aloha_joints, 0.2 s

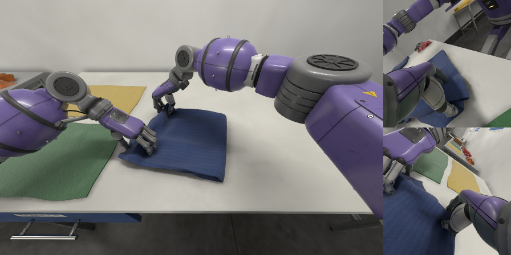R joints 127 8 -95 61 111 -55 -32, 609 101 833, -1 -3 -100, 21 98 -3, 9, tips 17 38 122, 21 63 125, 4 62 124, -12 60 122. L joints 84 56 -43 108 108 -85 -59, 442 169 819, -1 -8 -100, 21 97 -9, 68, tips 15 -5 125, 21 -88 126, 4 -89 125, -12 -87 122. Torso joints 276. Base. Head 0 46. Camera 205 0 1159, 70 0 -72, 0 -100 0
[1.471, 0.981, -0.750, 1.878, 1.890, -1.477, -1.026, 0.71, 0.015, -0.005, 0.125, 0.021, -0.088, 0.126, 0.004, -0.089, 0.125, -0.012, -0.087, 0.122, 2.214, 0.142, -1.657, 1.057, 1.938, -0.964, -0.555, 0.10, 0.017, 0.038, 0.122, 0.021, 0.063, 0.125, 0.004, 0.062, 0.124, -0.012, 0.060, 0.122, 0.276, 0.000, 0.000, 0.000, -0.001, 0.800]

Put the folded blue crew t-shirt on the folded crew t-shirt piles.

[1.468, 0.975, -0.751, 1.871, 1.896, -1.476, -1.028, 0.42, 0.016, -0.028, 0.123, 0.021, -0.075, 0.125, 0.004, -0.082, 0.124, -0.012, -0.084, 0.122, 2.213, 0.141, -1.657, 1.055, 1.938, -0.964, -0.556, 0.00, 0.017, 0.052, 0.117, 0.020, 0.052, 0.121, 0.004, 0.058, 0.123, -0.013, 0.059, 0.122, 0.276, 0.000, 0.000, 0.000, -0.004, 0.800]
